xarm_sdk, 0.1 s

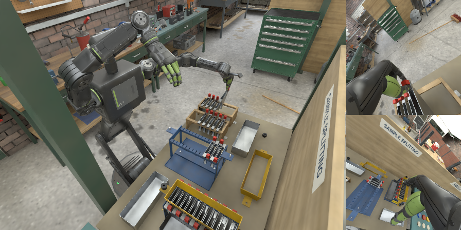R 427 9 625, 0 0 -100, 100 0 0, 96, tips 15 -12 123, 21 106 124, 4 106 125, -13 107 122, -28 104 102. L 427 635 234, 0 0 -100, 11 -99 0, 3, tips 15 -32 125, 16 -57 125, 7 -44 64, -10 -42 57, -21 -41 51. Base. Camera 892 -489 1024, -50 55 -67, 77 64 -5
right.set_servo_cartesian([426.9, 9.0, 624.6, -179.9, 0.1, 90.0])
right.set_gripper_position(850)
right.move_thumb(15.0, -12.0, 123.1)
right.move_index(21.1, 105.6, 124.2)
right.move_middle(4.0, 106.3, 125.3)
right.move_ring(-12.5, 106.7, 121.6)
right.move_little(-28.1, 104.4, 102.2)
left.set_servo_cartesian([426.6, 635.4, 234.1, -179.9, 0.2, 6.3])
left.set_gripper_position(28)
left.move_thumb(14.9, -32.4, 124.6)
left.move_index(16.0, -57.0, 125.0)
left.move_middle(6.8, -44.1, 63.6)
left.move_ring(-10.2, -41.5, 57.1)
left.move_little(-21.4, -40.6, 51.5)
base.move(0.0, 0.0, 0.0)

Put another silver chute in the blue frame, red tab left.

right.set_servo_cartesian([427.1, 9.1, 624.5, -179.9, 0.0, 90.0])
right.move_thumb(14.9, -12.0, 123.1)
left.set_servo_cartesian([429.1, 625.9, 292.5, -179.9, 0.3, 3.3])
left.set_gripper_position(2)
left.move_thumb(15.9, -42.6, 121.7)
left.move_index(17.1, -48.6, 122.2)
left.move_middle(6.7, -44.9, 63.2)
left.move_ring(-10.2, -42.5, 56.1)
left.move_little(-21.4, -41.6, 50.5)
base.move(0.1, -0.2, 0.0)
